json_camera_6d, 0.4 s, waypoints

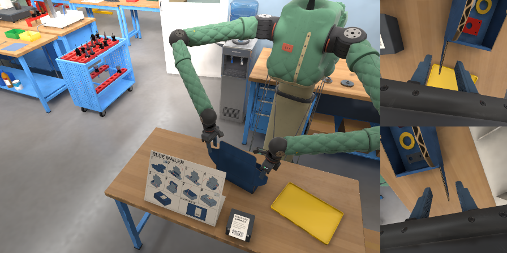R 127 118 1390, 16 81 56, -61 53 -59, 45. L 373 235 1236, -10 70 71, 61 -52 59, 45. Base. Camera 1212, -4 -76 -65
{"right": {"position": [0.127, 0.118, 1.390], "rotation": [0.774, 0.252, -0.581, -0.614, 0.525, -0.589], "gripper": 0.045}, "left": {"position": [0.373, 0.235, 1.236], "rotation": [-0.783, -0.495, 0.378, 0.615, -0.520, 0.593], "gripper": 0.045}, "base": [0.000, 0.000, 0.000]}

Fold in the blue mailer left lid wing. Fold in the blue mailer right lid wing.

{"right": {"position": [0.130, 0.129, 1.398], "rotation": [0.773, 0.250, -0.584, -0.616, 0.519, -0.593], "gripper": 0.011}, "left": {"position": [0.371, 0.246, 1.247], "rotation": [-0.783, -0.494, 0.379, 0.615, -0.519, 0.594], "gripper": 0.010}, "base": [0.000, 0.000, 0.000]}
